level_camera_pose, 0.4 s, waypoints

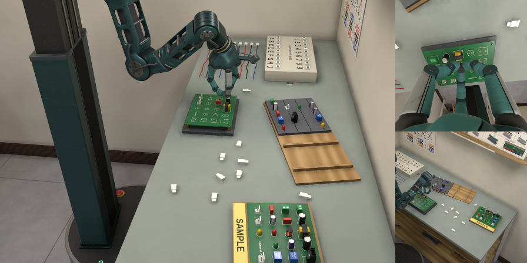R 63 616 1161, 1 100 0, -74 0 -67, 8, tips 0 -12 152, 11 6 152, -11 6 152. Base. Camera 715, -2 55 84, 100 4 0
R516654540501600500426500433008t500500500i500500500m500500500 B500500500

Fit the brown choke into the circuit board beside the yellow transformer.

R509663543500600500424500435000t500512494i485491490m516491490
